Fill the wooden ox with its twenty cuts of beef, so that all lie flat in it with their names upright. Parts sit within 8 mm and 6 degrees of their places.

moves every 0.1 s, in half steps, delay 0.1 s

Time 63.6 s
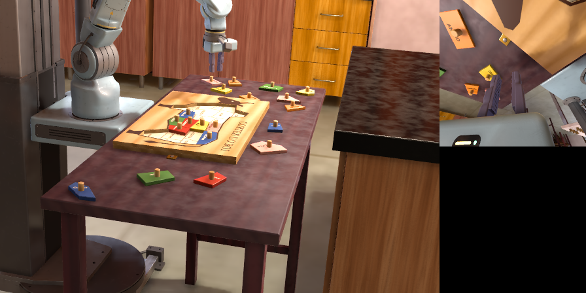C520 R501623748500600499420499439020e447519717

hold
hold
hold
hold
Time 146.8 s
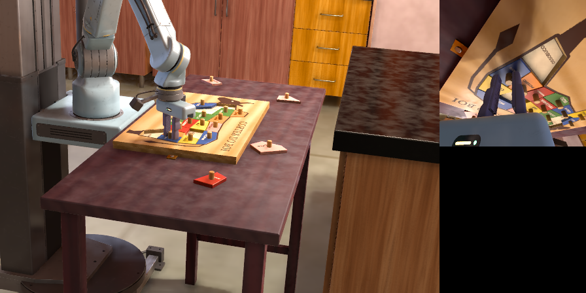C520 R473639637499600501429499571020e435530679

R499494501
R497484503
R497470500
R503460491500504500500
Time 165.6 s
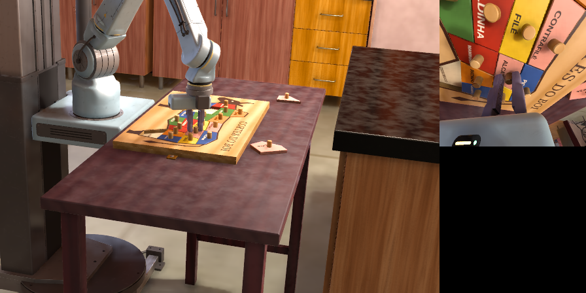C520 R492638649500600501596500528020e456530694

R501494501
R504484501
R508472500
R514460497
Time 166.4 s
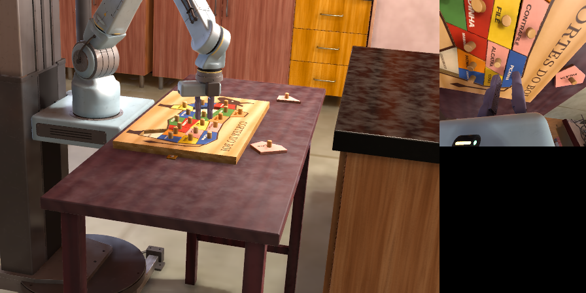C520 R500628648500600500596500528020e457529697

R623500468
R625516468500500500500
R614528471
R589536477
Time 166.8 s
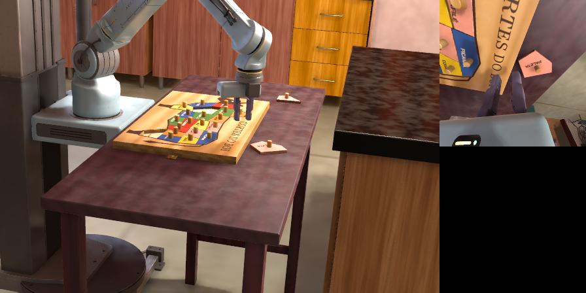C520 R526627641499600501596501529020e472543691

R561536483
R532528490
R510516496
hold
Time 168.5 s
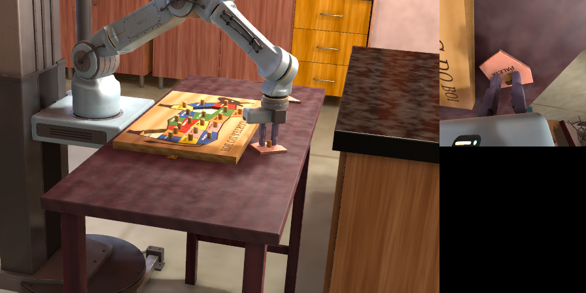C520 R539641637499600500596501529020e483558686

hold
hold
hold
hold
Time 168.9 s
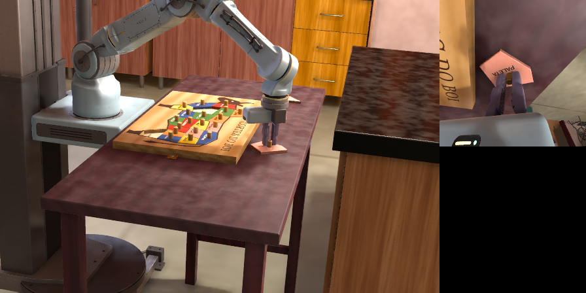C520 R539641637499600500596501529011e483558686

R500500500500500500497
hold
hold
R501486499
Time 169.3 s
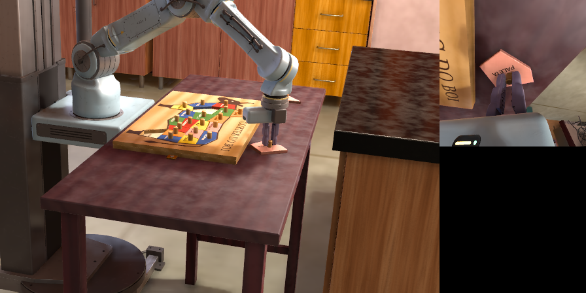C520 R539641637499600500596501529011e483558686

R500468500
R497448503
R494438509501498501500
R482442527501490501500
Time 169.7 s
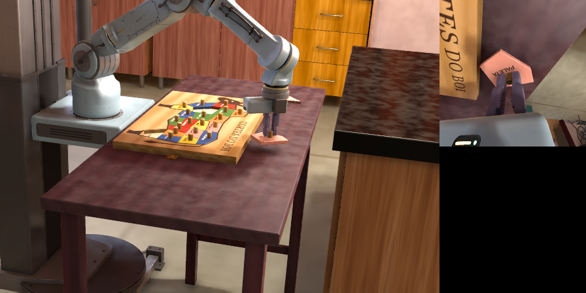C520 R539633637499600500596501529011e481556687

R470452549500482500500
R456468571500474500500
R448484586500470500500
R442490594500468500500
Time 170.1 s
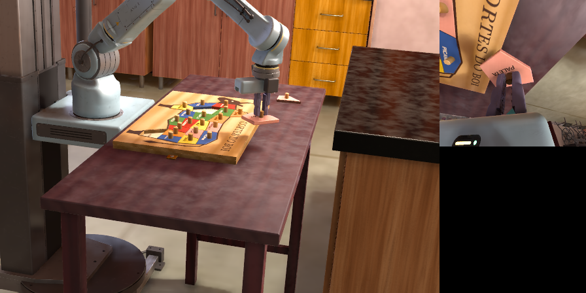C520 R532624649499600501590501543011e474543694

R441490596500466500500
R442494594500466500500
R441498596500466500500
R439502594500466503500
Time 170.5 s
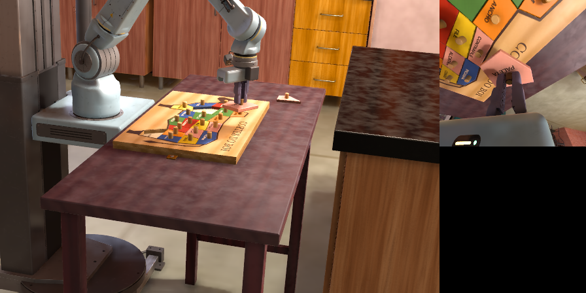C520 R519623670500600500577500564011e462529705

R441504593500466503500
R442506594500468500500
R441510596500468500500
R448518583501470501500
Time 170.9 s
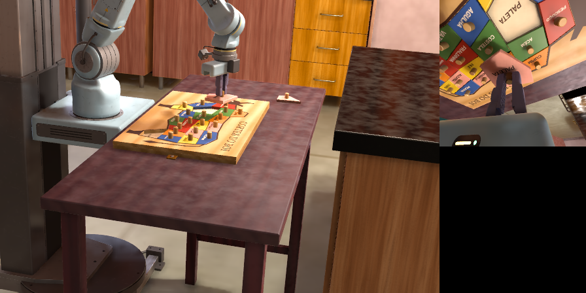C520 R506624691499600500559500581011e451521715

R457526567501476501500
R471532544500484500500
R485534524500492500500
R494530509
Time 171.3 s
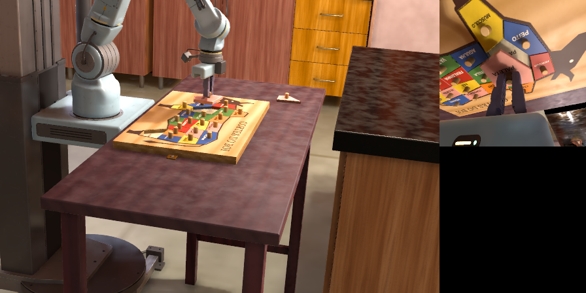C520 R497630704499600500545500589011e446518720

R499522501
R500512500
hold
hold
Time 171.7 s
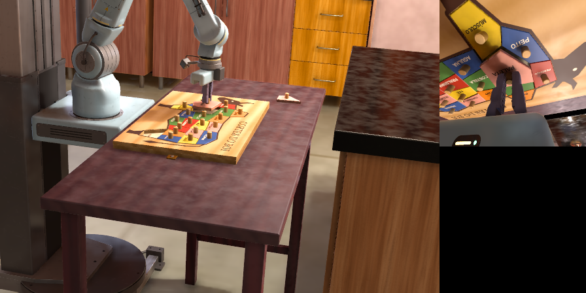C520 R497634704499600500545500590011e449519719

hold
R501502499
R501504499
R500508500
R500510500
R500512500500498500500
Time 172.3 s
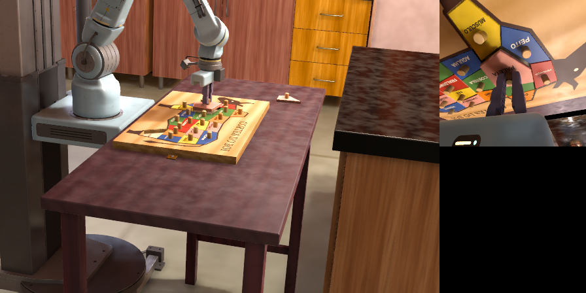C520 R497635704499600500545500589011e450520719

R500512500
R500510500
R500510500
R500508500
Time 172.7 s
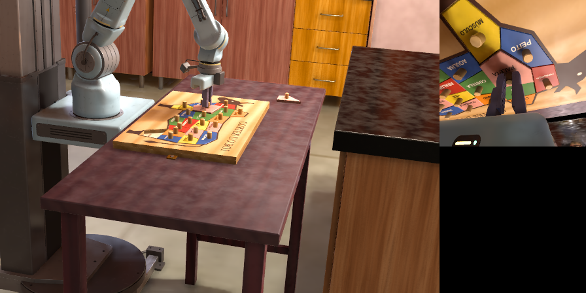C520 R497637704499600500544500590011e452521718

hold
hold
R500502500500500500509
hold
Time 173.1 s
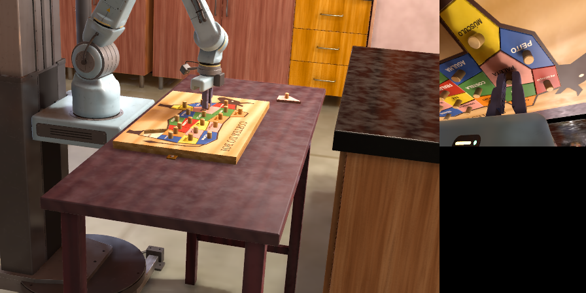C520 R497638704499600500544500590011e453521718

hold
hold
R500494503
R501484504
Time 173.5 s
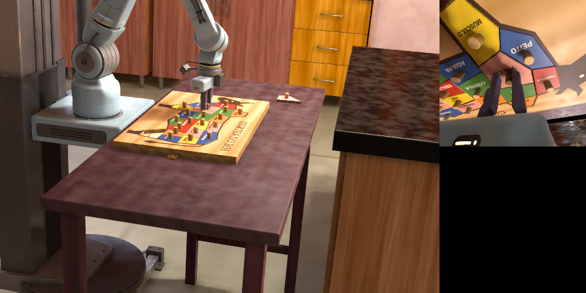C520 R497639704499600500544500590020e453521718

R504472507
R510462510
R527458521
R549462536500502500500
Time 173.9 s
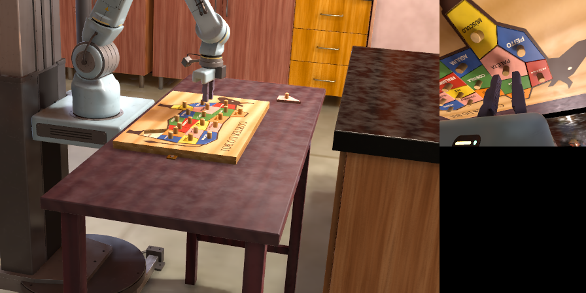C520 R499632706499600500544500590020e449519720

R569472553
R580482564
R590488571
R592494572500502500500
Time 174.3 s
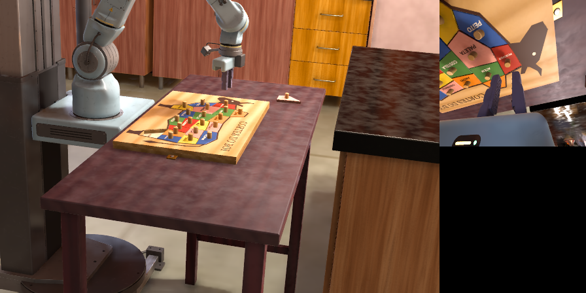C520 R515626718499600500545501589020e453520724

R590496571
R590500571501502499500
R590502571501502499500e564542520
R592506572
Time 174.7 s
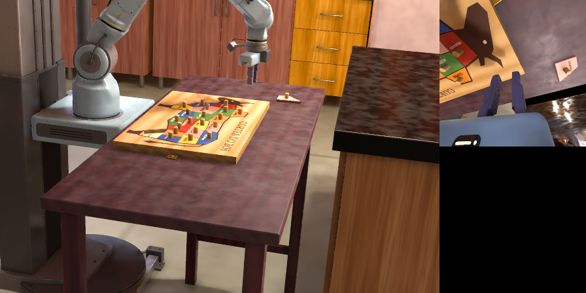C520 R534625733499600500546501589020e466527730

R592512569500502500500
R587520568
R580528561
R566536550501502499500
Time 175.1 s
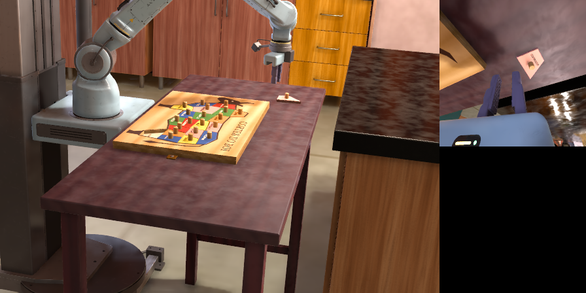C520 R554629748498600500547501588020e481539736

R543534533
R520524517
R507514507
hold
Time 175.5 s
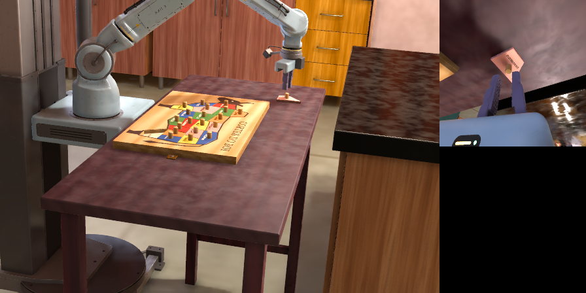C520 R562635755499600500548501588020e490549741

hold
hold
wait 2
R500506500
R500514500497500500500
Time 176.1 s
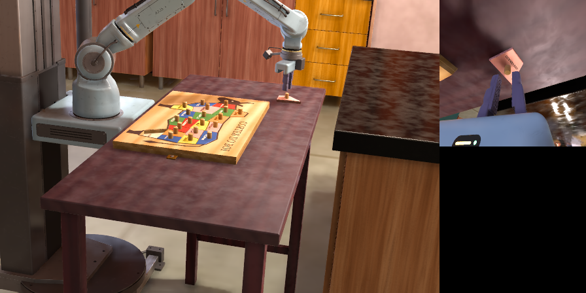C520 R562635755499600500548500588020e491549741

R499522499
R499524499500500500500
R500518494
R499514496
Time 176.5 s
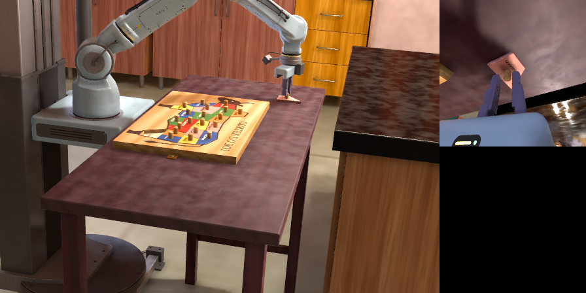C520 R562640754499600499548501588020e492551741

R497508497
hold
R500500500
R500500500500500500489
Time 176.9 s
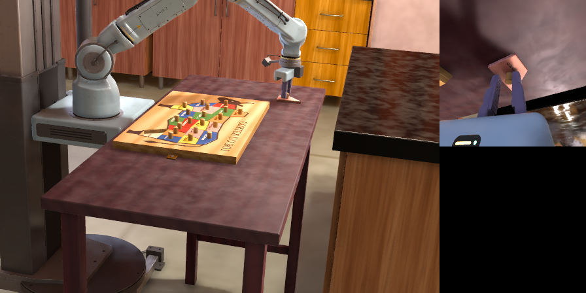C520 R562641754499600499548501588020e492551741

hold
R500500500
hold
hold
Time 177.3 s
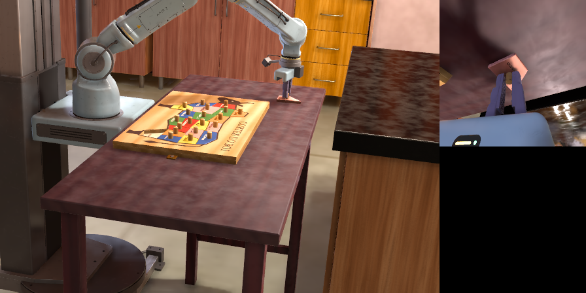C520 R562641754499600499548501588012e492551741

R500500500500500500497
hold
hold
R500484500
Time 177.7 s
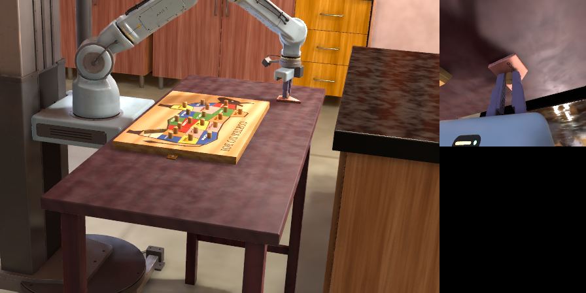C520 R562641754499600499548501588011e492551741

R500466500
R497448497
R491440492500496500500
R477442475500490500500
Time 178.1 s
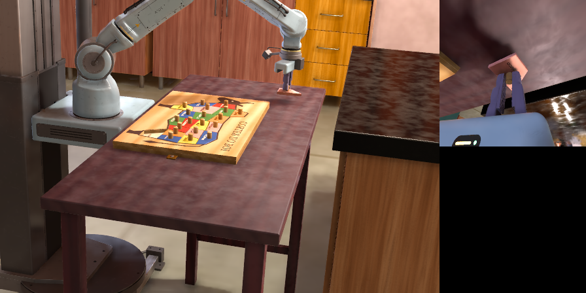C520 R561633753499600499547501588011e490548741

R460456455500484500500
R441472435500476500500
R429486421500470500500
R422492414500468500500
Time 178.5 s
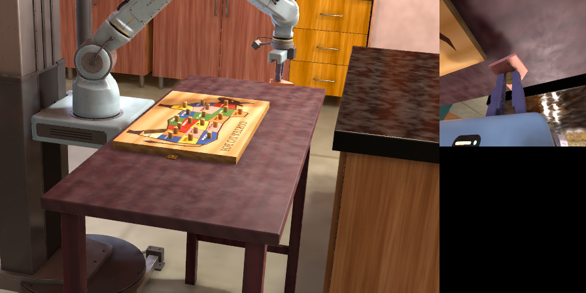C520 R551625742499600499534501594011e481539735

R421494412500468500500
R421494412500468500500
R422494414500468500500
R422496414500468500500
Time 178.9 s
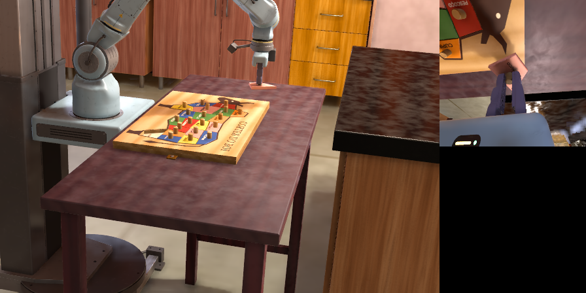C520 R534624723499600500510500599011e468529724

R419496414499468501500
R419498411499468501500
R419498411500468500500
R419498411500468500500
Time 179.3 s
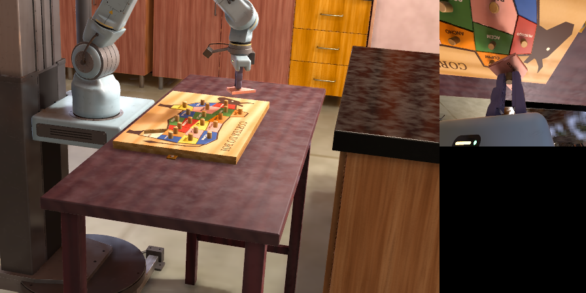C520 R517623705499600500486500599011e455522716

R421500412500466500500
R422502414499468501500
R422502414499468501500
R421502412500468500500
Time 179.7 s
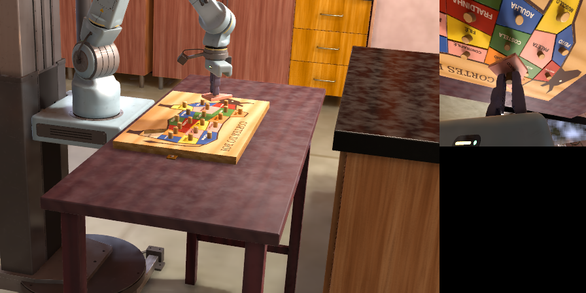C520 R499623685499600500463500593011e444519710

R421504412500468500500
R421506412499468501500
R421506412499466501500
R419506411500466500500
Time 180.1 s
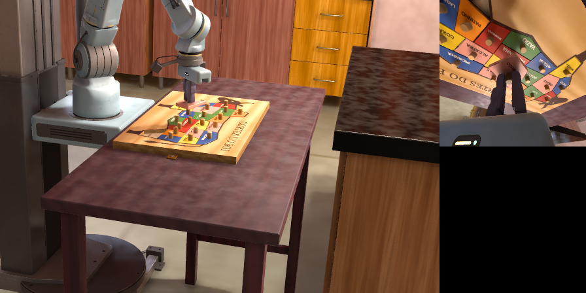C520 R482624667499600500441499581011e436518705

R421508412500468500500
R428514422499472501500
R442522436499476501500
R464530460500484500500
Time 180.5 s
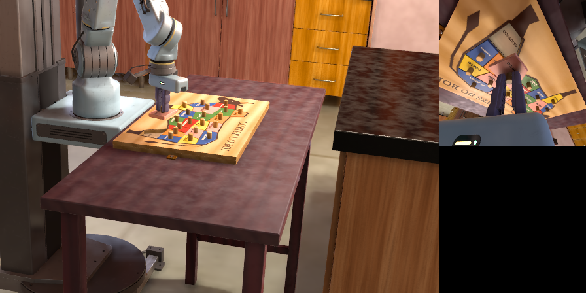C520 R466627649499600500425499566011e429520697

R480534478500492500500
R491530492
R499522499
R501512501
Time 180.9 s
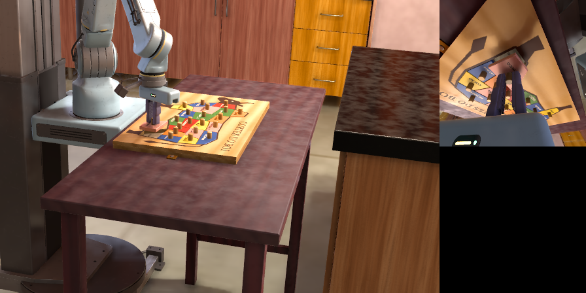C520 R461633645499600500421499561011e429522690

hold
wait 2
R500502500
R500506500
R500510500
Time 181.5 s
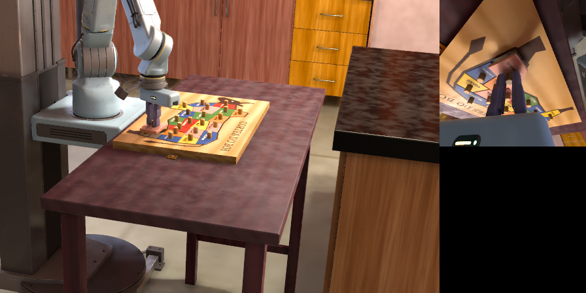C520 R462634645499600500421499561011e429523689

R500512500
R500510500
R500510500
R500510500
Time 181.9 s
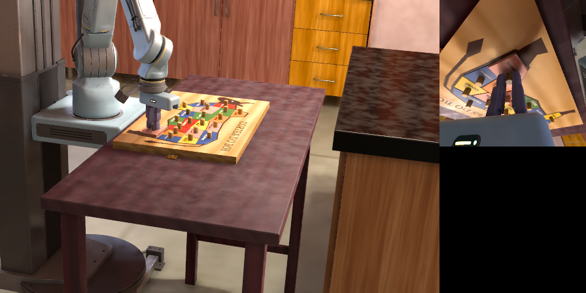C520 R462637645499600500421499562011e430524687

R499510501
R499508501
hold
hold
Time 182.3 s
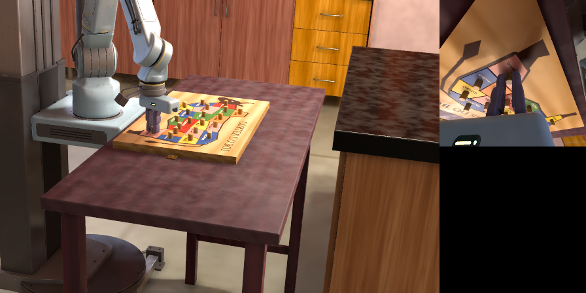C520 R461639645499600500421499561011e431525686

R500500500501500499509
hold
hold
hold
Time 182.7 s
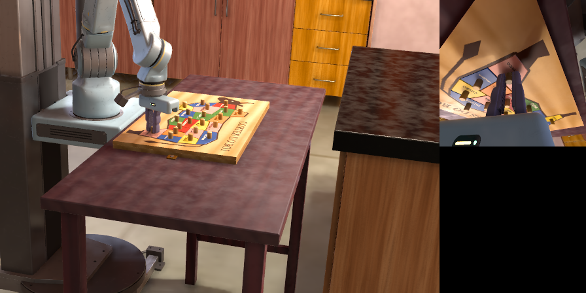C520 R461638645499600501421499562011e430525686

hold
hold
hold
hold
R500492500
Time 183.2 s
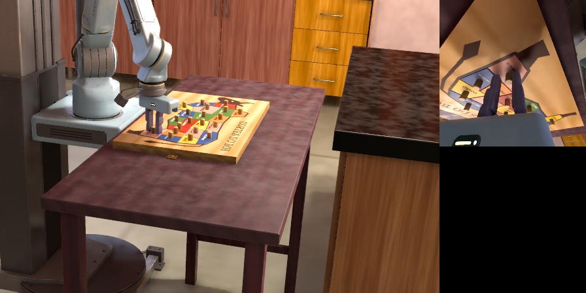C520 R461639645499600501421499561020e430525686

R499456501
R496414504
R496376504
R497368503
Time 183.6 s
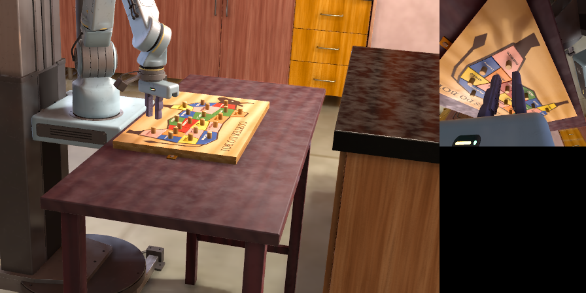C520 R461626646500600500421499561020e427521692

R497404506499498501500
R494456509
R496488504501500501500
hold
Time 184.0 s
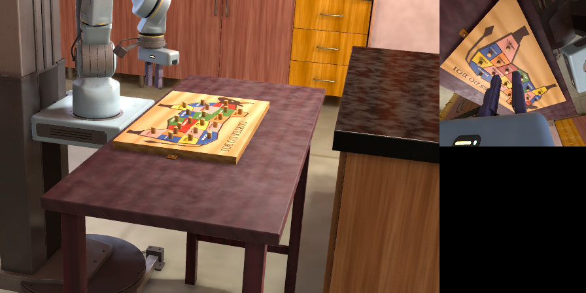C520 R460609647499600500421500561020e422516705

hold
R500502500
hold
hold
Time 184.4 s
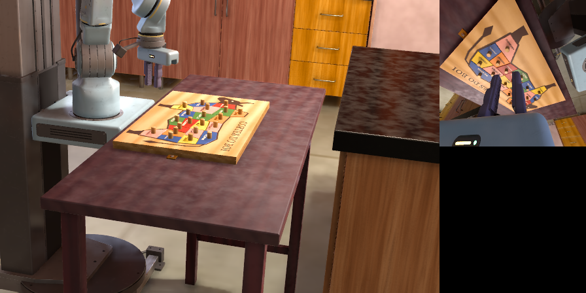C520 R460609647499600500421499561020e422516705

hold
hold
hold
hold
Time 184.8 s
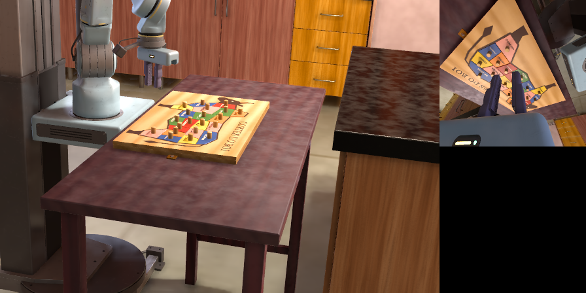C520 R460609647499600500421499561020e422516705

done
